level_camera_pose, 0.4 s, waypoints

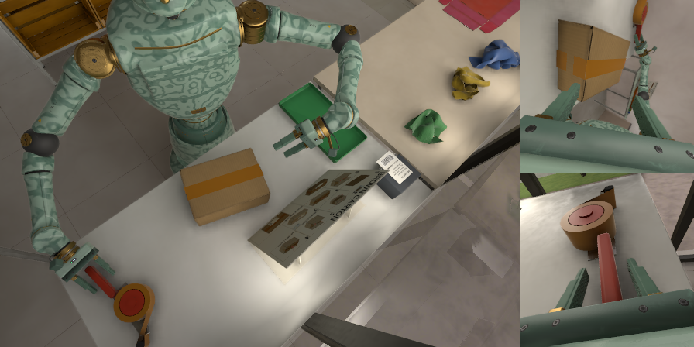R -456 977 36, 68 47 -57, -64 0 -77, 60. L 109 800 423, -81 50 -31, -47 -87 -17, 81. Base. Camera 1765, 4 92 39, 100 -5 0
R386744259568547443436500423060 L527700356419550469453413483081 B500500500

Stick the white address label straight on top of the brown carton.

R388722261566549443433504426060
